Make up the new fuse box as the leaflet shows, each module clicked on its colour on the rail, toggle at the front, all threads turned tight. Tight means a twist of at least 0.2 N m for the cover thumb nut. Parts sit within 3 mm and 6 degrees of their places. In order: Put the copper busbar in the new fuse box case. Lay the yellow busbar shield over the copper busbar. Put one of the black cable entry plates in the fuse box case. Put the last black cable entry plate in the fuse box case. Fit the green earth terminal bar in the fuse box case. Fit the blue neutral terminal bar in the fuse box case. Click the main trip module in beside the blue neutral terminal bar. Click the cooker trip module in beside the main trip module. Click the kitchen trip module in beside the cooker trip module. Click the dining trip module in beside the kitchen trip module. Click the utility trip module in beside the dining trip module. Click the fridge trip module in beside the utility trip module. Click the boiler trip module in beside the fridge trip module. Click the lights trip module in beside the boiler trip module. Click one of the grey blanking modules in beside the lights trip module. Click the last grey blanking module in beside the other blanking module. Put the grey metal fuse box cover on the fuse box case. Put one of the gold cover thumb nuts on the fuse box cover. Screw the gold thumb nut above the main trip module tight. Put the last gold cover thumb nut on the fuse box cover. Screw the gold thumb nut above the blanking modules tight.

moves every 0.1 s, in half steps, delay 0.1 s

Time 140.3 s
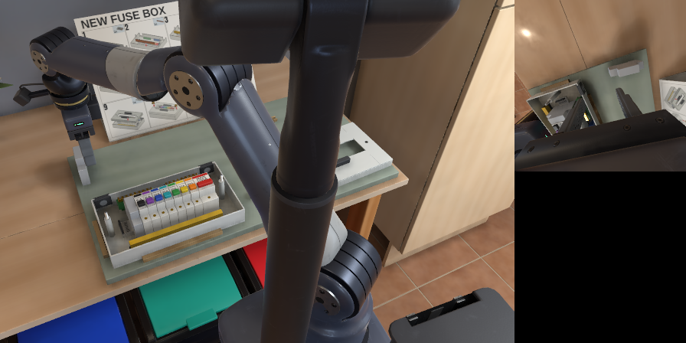C544 R415670439501600499459502591059e484593395

R457532548
R481534522
R496520505
hold
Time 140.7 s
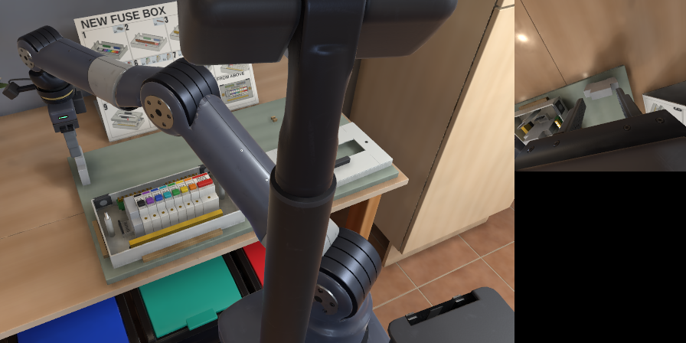C544 R405677450501600499461501592059e474608403

R502500499
R502500499500502500500
hold
hold
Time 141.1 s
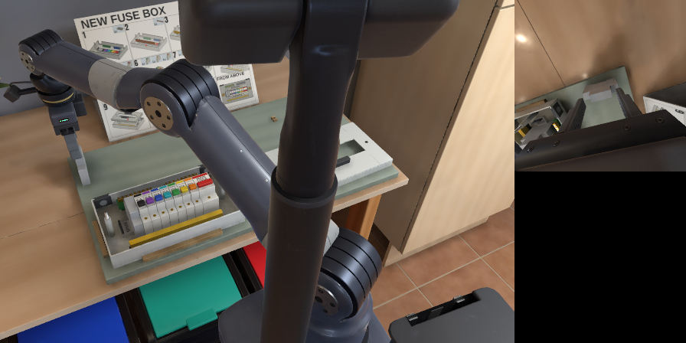C544 R405678450500600499461501592059e474609403

R502518499
R501536498
R501536498500502500500
R502522499
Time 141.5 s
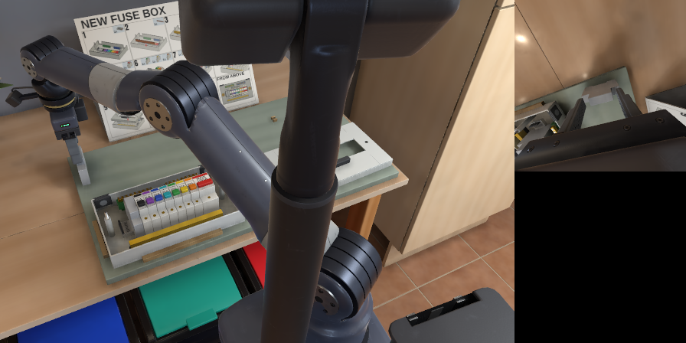C544 R405682450501600499462501592059e474610404

R504510499
hold
hold
R502498499500500500460
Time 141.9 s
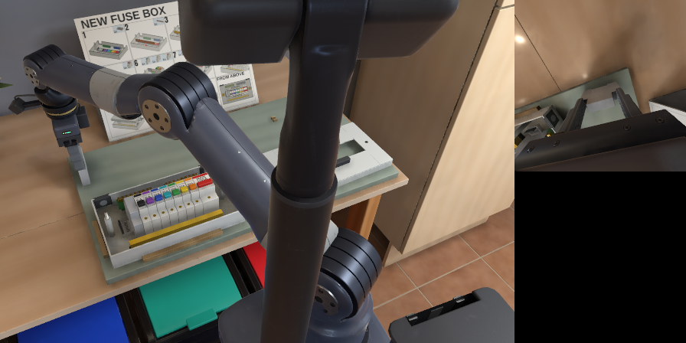C544 R405686450501600499462501593059e473610404

R502498499500500500460
R502498499500500500460
R502498499500500500460
R502498499500500500490
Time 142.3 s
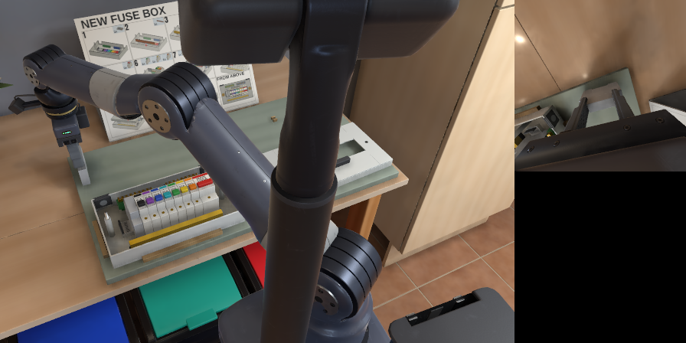C544 R405686450501600499462501593044e473610404

R502498499500500500490
R502498499500500500490
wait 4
R505480497
R510460488
R528442467499498502500
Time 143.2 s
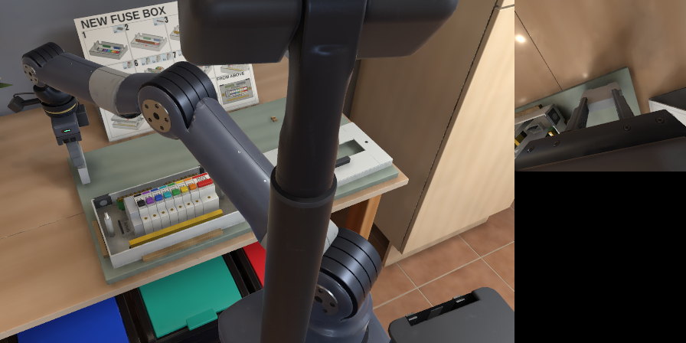C544 R405684450501600499462501593044e473610404

R548432441500496500500
R561432424500496500500
R568442414500496500500
R575448407500494500500
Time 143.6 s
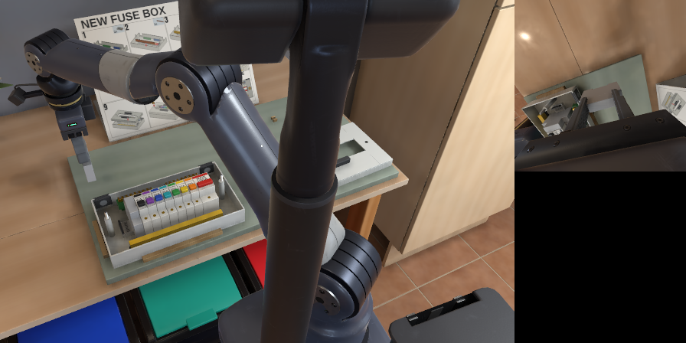C544 R413672439500600499461501592044e483594395

R576458407499494498500
R577472406499496498500
R577490406499496498500
R558532429500496500500
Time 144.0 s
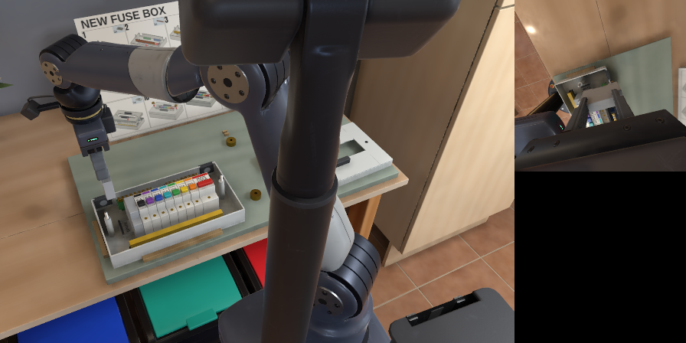C544 R431663416501600500457501590044e500579381

R532570461
R515574485
R505556495
R502528499
